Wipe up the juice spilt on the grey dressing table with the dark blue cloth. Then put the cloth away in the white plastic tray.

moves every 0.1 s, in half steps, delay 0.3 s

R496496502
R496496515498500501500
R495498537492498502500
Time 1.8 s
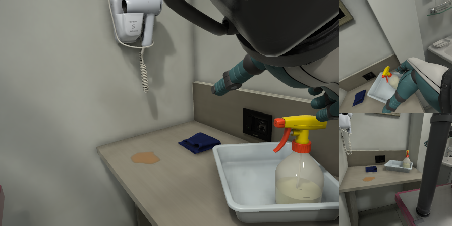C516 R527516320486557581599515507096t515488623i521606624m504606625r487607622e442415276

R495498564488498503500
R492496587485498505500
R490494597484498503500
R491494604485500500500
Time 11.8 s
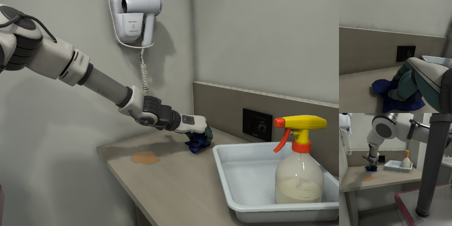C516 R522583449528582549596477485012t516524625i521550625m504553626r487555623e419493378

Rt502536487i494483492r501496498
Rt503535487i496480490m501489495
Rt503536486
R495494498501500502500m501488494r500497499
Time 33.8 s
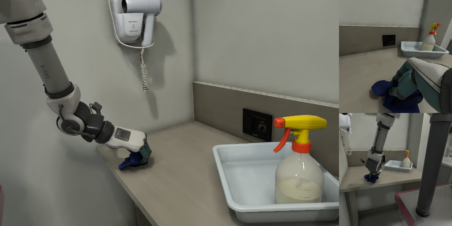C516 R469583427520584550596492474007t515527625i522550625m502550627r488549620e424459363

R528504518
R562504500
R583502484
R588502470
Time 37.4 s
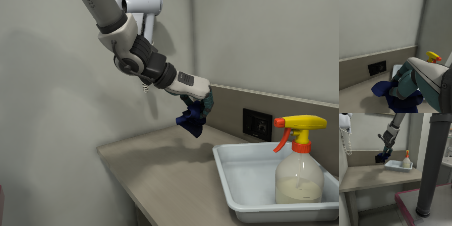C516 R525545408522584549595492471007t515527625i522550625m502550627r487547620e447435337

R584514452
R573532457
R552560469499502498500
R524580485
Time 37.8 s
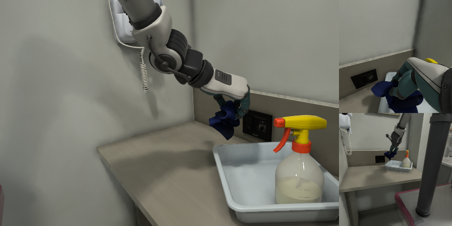C516 R542546399523584550595493469007t515527625i522550625m502550627r487547620e456437336

R507586492500502500500
R500584496
R497572499
R498556501
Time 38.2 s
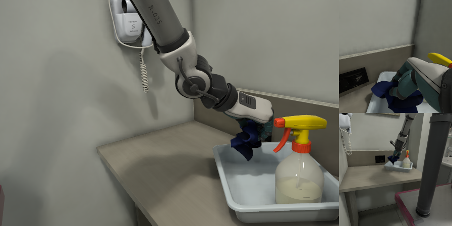C516 R550565395523584549594492468007t515527625i522550625m501550627r487548620e468446340

R498544501
R499532498
R497516499
hold
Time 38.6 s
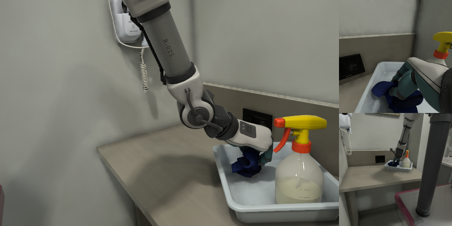C516 R550577395523584549594492468007t515527625i522550625m501550627r487548620e474455345

hold
hold
hold
hold
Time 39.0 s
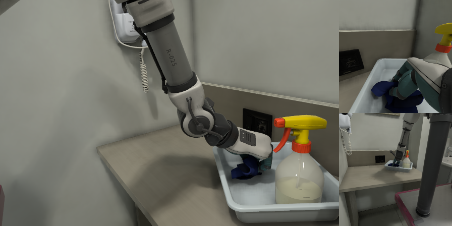C516 R550579395523584549594492468007t515527625i522550625m501550627r487547620e476456346

hold
hold
hold
hold
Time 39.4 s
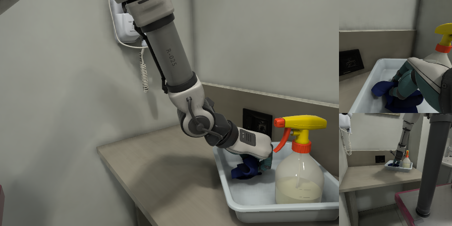C516 R550579395523584549594492468007t515527625i522550625m501550627r487547620e476456346

hold
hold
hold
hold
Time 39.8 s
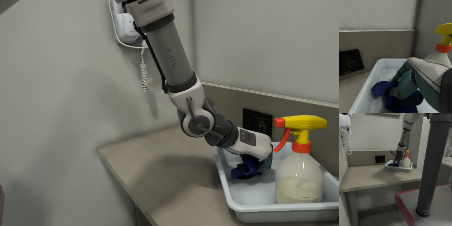C516 R550579395523584549594492468007t515527625i522550625m501550627r487547620e476456346

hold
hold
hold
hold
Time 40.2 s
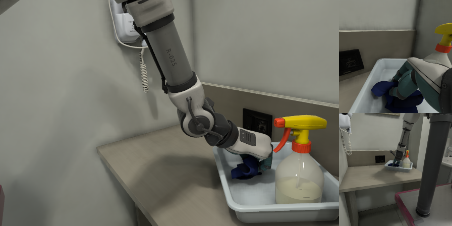C516 R550579395523584549594492468007t515527625i522550625m501550627r487547620e476456346

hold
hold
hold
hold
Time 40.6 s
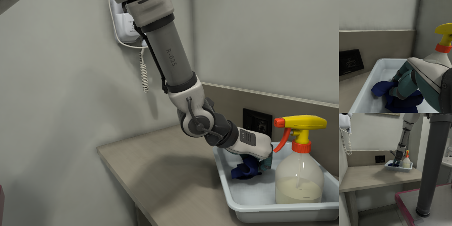C516 R550579395523584549594492468007t515527625i522550625m501550627r487547620e476456346

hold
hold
Rt504535487i497483492m503491494r500501501
R500494500t501512498i499506501m501510501r499514505
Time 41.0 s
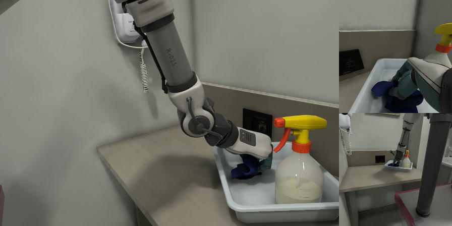C516 R550579395523584549594492468007t515527625i522550625m501550627r487547620e476456346

R500492500t501481502i501540503m501539502r497543505
R497490499t501462499i500552499m499550499r498549502
R497488499t500458496i499546495m502539497r501537498
R497482499i499522495m502518497r503516497
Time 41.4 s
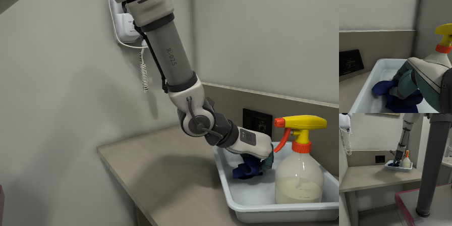C516 R550579395523584549594492468021t515527626i522563628m502564629r486564626e475456346

R498468501t500491498m502508498r502511497
R498454501i500501500r501507498
R498436501
R499422498
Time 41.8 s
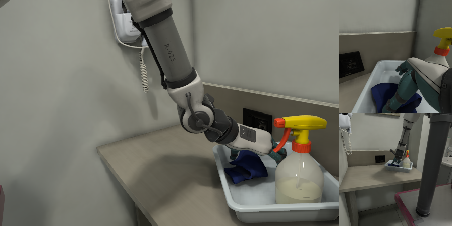C516 R550575395523584549594492468096t515487623i521606624m504603626r487602623e474453345

R499416498
R499414498
R498416501
R498422501
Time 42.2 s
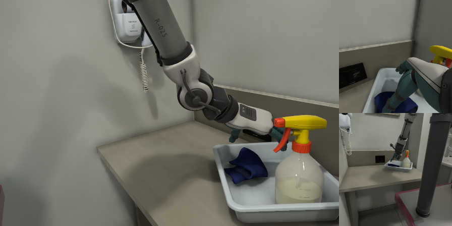C516 R550557395523584549594492468096t516488623i521605625m504606626r487607622e466444340

R497440499
R497460499
R498480501
R498490501
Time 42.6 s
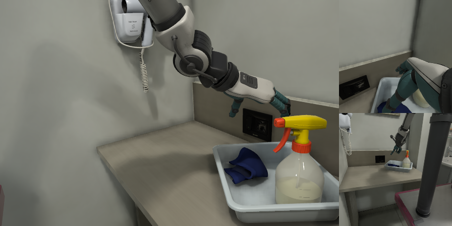C516 R550544395523584549594492468096t516488623i521605625m504606626r487607622e458437334

hold
hold
hold
hold
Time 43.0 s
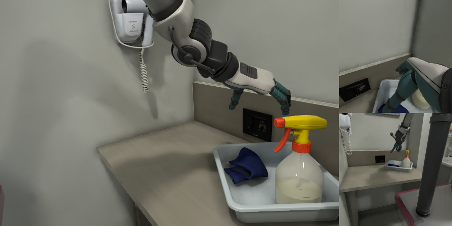C516 R550542395523584549594492468096t516488623i521605625m504606626r487607622e457436334

hold
hold
hold
hold
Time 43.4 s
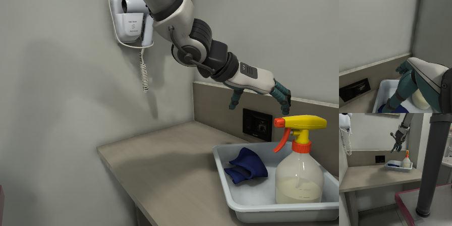C516 R550542395523584549594492468096t516488623i521605625m504606626r487607622e457436334

hold
hold
hold
hold
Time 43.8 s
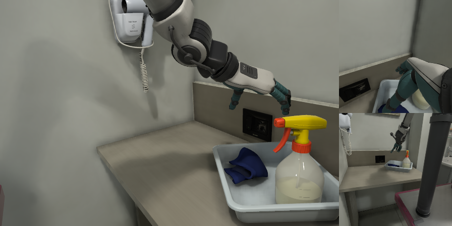C516 R550542395523584549594492468096t516488623i521605625m504606626r487607622e457436334

hold
hold
hold
hold
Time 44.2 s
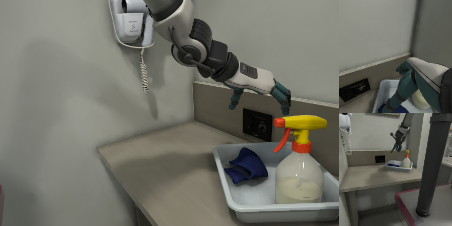C516 R550542395523584549594492468096t516488623i521605625m504606626r487607622e457436334

done
